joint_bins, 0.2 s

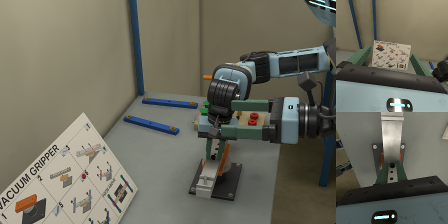R joints 109 -2 -79 76 -106 99 160, 517 69 135, 11 -2 -99, 99 8 11, 22. L joints 23 79 38 138 56 -53 -140, 472 370 437, 98 -15 -8, -16 -98 -9, 110. Torso joints 415. Base. Camera 487 1050 825, 14 -86 -48, -99 -14 -5

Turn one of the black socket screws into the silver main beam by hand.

132 126 123 126 135 126 51 52 128 128 128 128 128 128 128 255 128 128 128 128
